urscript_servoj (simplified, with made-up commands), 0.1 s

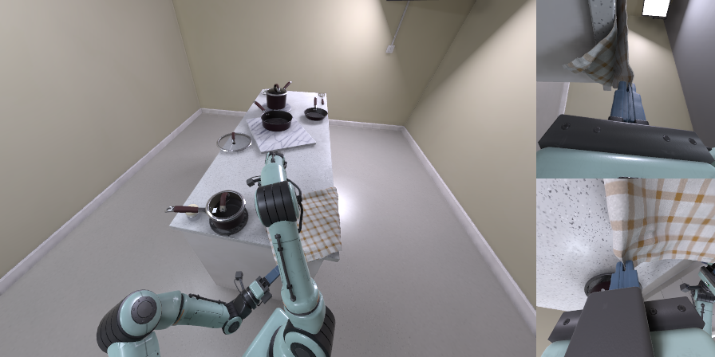R joints -14 28 -66 86 27 71 50, 358 -430 984, 5 21 -98, -96 27 0, 3. L joints -20 72 16 126 -65 -68 -120, 141 -275 918, -14 -98 13, -8 14 99, 2. Torso joints 332. Camera 10 -61 1623, 48 -54 -69, -75 -67 0
right: servoj([-0.2358, 0.4891, -1.1486, 1.5016, 0.4726, 1.2458, 0.8773])
right: rq_move(247)
left: servoj([-0.3448, 1.2609, 0.2842, 2.1948, -1.1355, -1.1926, -2.0899])
left: rq_move(250)
set_torso([0.332])

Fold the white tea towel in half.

right: rq_move(241)
left: servoj([-0.3294, 1.3525, 0.2573, 2.1271, -1.2153, -1.2575, -2.1412])
left: rq_move(254)
